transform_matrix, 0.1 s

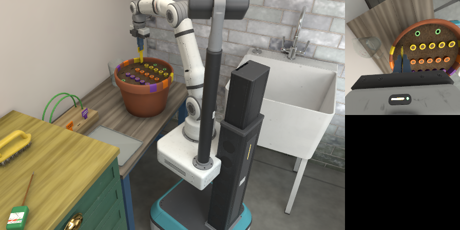R 599 -138 317, 0 0 -100, -100 1 0, 3. Base. Camera -576 920 1046, 52 -60 -61, -75 -67 1
matrix: -0.010 -1.000 0.004 0.599 -1.000 0.010 -0.002 -0.138 0.002 -0.004 -1.000 0.317; gripper: 0.003
base: 0.000 0.000 0.000

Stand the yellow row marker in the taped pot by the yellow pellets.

matrix: -0.010 -1.000 0.004 0.600 -1.000 0.009 -0.002 -0.137 0.002 -0.004 -1.000 0.308; gripper: 0.000
